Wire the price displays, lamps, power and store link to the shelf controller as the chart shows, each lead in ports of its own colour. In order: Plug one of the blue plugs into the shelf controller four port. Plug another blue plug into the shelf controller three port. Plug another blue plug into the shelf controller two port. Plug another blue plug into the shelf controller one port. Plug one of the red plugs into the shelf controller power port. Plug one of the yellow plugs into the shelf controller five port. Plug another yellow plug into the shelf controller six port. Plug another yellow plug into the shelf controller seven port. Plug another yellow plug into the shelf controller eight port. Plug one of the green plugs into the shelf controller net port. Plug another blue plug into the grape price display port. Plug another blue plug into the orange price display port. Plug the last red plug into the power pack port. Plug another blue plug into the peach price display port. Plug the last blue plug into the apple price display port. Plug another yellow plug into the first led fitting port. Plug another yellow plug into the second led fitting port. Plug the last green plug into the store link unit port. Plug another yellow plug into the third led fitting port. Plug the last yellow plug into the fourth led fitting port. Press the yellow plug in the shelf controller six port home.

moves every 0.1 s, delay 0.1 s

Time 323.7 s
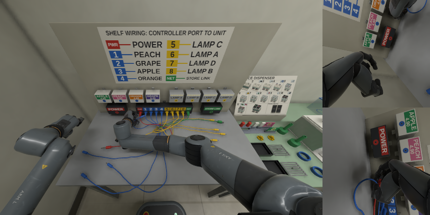C544 R456642366545574549443481580000t517533608i524553609m506544575r487540567e533596294 L385615326447581525480517404016t518476608i526431609m506456575r487459567e399604206

Rt500504500i500495499
Rt500505500
Rt500506499i500496498
Rt501508496i499492495m500500499r500500499
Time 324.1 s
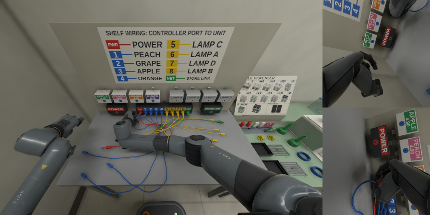C544 R456642366545574549443481580000t517536609i524550610m506544575r487540567e533596294 L385615326447581525480517404016t518476608i526431609m506456575r487459567e399604206

Rt502516490i499485488m500500497r500500497
Rt504522486i499480483
Rm500500497r500500497
R500498500t503519489i499483486m500500497r500500497
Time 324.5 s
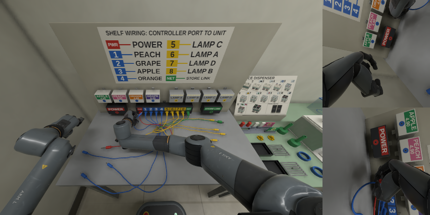C544 R456642366545574549443481580000t516539607i524548608m506544572r487540564e533596294 L385615326447581525480517404016t518476608i526431609m506456575r487459567e399604206

R500494500m500500497r500500497e502495504
R500489499m500500497r500500497e504491508
R501487497m500500497r500500497e505492509
R501489496t505519488m500500497
